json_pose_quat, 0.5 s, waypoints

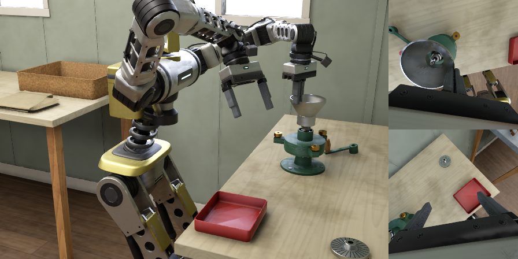R 366 -152 1092, 44 -25 -86, -50 -87 0, 110. L 436 149 1047, 0 0 -100, -50 -87 0, 3. Base. Camera 637 -1287 1425, -34 88 -32, 93 36 0
{"right": {"position": [0.366, -0.152, 1.092], "rotation": [0.068, 0.933, -0.249, 0.252], "gripper": 0.110}, "left": {"position": [0.436, 0.149, 1.047], "rotation": [0.001, 0.966, -0.257, 0.000], "gripper": 0.003}, "base": [0.000, 0.000, 0.000]}

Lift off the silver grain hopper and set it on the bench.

{"left": {"position": [0.441, 0.174, 1.140], "rotation": [0.001, 0.970, -0.244, -0.001], "gripper": 0.000}}
